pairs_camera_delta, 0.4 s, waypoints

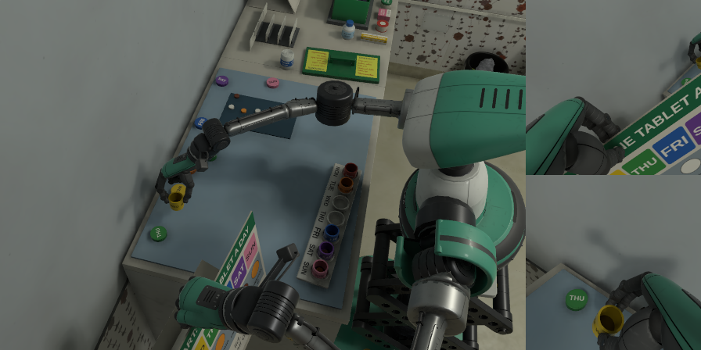R -229 61 1309, -5 82 57, -100 -8 3, 31, tips 15 25 124, 24 71 125, 7 70 125, -10 40 58, -21 40 53. L -101 232 836, -15 55 82, 89 44 -14, 0, tips 15 -39 124, 23 -54 125, 6 -53 125, -10 -43 56, -22 -42 51. Base. Camera 1172, 2 -61 -79

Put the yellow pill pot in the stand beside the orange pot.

R: position x=+68 y=-12 z=-7 rotation rx=+0.1 ry=-11.0 rz=-14.9 grip=-15 thumb thumb_x=+1 thumb_y=+15 thumb_z=-3 index index_x=-1 index_y=-7 index_z=-2 middle middle_x=+0 middle_y=-7 middle_z=-2 ring ring_x=-1 ring_y=+1 ring_z=-1 little little_x=+0 little_y=+1 little_z=-2 | L: position x=+1 y=-1 z=+0 rotation rx=-0.1 ry=+0.0 rz=+0.0 thumb thumb_x=+1 thumb_y=-12 thumb_z=-5 index index_x=-1 index_y=+6 index_z=-2 middle middle_x=+0 middle_y=+5 middle_z=-3 ring ring_x=+0 ring_y=+0 ring_z=+0 little little_x=+0 little_y=+0 little_z=+0 | base forward=+0 left=+0 turn_left=+0.0
